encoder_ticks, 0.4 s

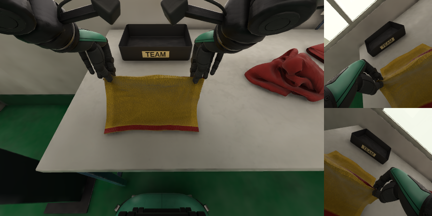R joints -28 133 62 131 -99 67 -94, 475 -91 927, -1 5 -100, 100 0 -1, 2, tips 16 35 125, 21 53 126, 6 52 126, -12 48 122, -28 49 109. L joints 110 62 -76 133 69 -87 72, 477 142 928, 0 -5 -100, -100 -1 0, 0, tips 16 -37 124, 22 -51 126, 5 -51 125, -12 -47 122, -28 -49 109. Torso joints 131. Base. Head 0 38. Camera 205 0 1153, 58 0 -81, 0 -100 0
1731,3558,2750,3537,916,2813,975,2,16,35,125,21,53,126,6,52,126,-12,48,122,-28,49,109,3297,2752,1187,3566,2833,1058,2865,0,16,-37,124,22,-51,126,5,-51,125,-12,-47,122,-28,-49,109,131,0,0,2048,2047,2480

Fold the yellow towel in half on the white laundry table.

1783,3543,2787,3539,999,2852,941,0,19,73,106,19,32,116,5,42,121,-12,48,122,-28,49,109,3339,2745,1236,3565,2906,1006,2860,0,19,-73,106,19,-31,116,5,-42,120,-12,-47,122,-28,-50,109,131,0,0,2048,2047,2480
